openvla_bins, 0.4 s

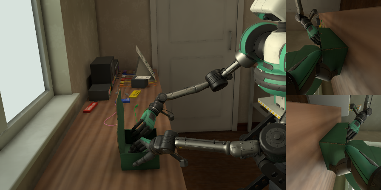R -28 198 1323, -70 70 13, 10 27 -96, 9, tips 15 35 124, 21 59 125, 5 58 125, -12 58 122, -28 57 110. L -27 264 1106, -70 66 29, -9 31 -95, 9, tips 14 -35 124, 20 -59 125, 3 -58 125, -13 -57 121, -30 -56 110. Base. Camera 1371, -5 -95 -30

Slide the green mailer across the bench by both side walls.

128 128 128 128 128 128 110 128 114 128 128 142 128 128 142 128 128 138 128 128 141 128 128 128 128 128 128 128 111 128 142 129 128 114 128 128 114 128 129 113 128 129 113 128 128 128 128
